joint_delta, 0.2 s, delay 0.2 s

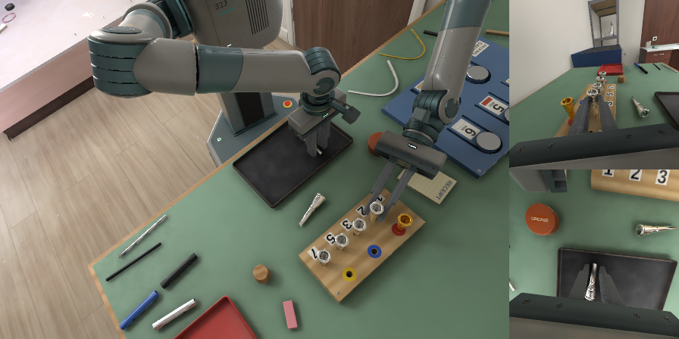R joints 119 15 -117 103 -65 68 -114, 558 -25 23, 0 0 -100, 17 -99 0, 24. L joints 107 26 -129 87 -113 -19 38, 785 -30 74, 43 -86 -27, -89 -45 1, 20. Torso joints 540. Camera 944 -270 735, -50 9 -86, 45 88 -17

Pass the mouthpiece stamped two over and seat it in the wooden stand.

R495500497503493495504500 L489502505498502501489480
